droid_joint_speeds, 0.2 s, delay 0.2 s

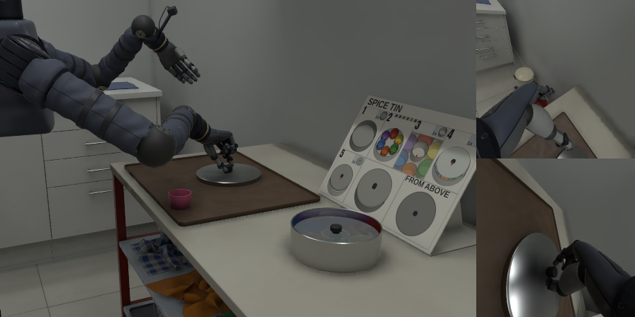R joints 56 24 -76 95 16 -59 23, 613 -24 38, 43 -23 -87, 67 73 14, 17, tips 15 24 124, 15 69 126, 6 44 74, -10 40 66, -22 39 60. L joints 60 41 -40 119 33 -109 136, 589 218 289, 63 -43 -65, -31 -90 29, 96, tips 15 12 123, 21 -106 124, 4 -106 125, -13 -107 122, -28 -104 102. Torso joints 724. Base. Camera 92 -1460 501, 35 90 -28, 93 -36 0

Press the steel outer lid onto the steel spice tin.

[0.00, 0.00, 0.00, 0.00, 0.00, 0.00, 0.00, 1.00, 0.005, 0.069, -0.024, 0.012, -0.074, -0.025, 0.000, 0.000, -0.008, 0.000, 0.003, -0.005, 0.002, 0.002, -0.005, 0.00, 0.00, 0.00, 0.00, 0.00, 0.00, 0.00, 0.00, 0.000, 0.000, 0.000, 0.000, 0.000, 0.000, 0.000, 0.000, 0.000, 0.000, 0.000, 0.000, 0.000, 0.000, 0.000, 0.000, 0.000, 0.000, 0.00]
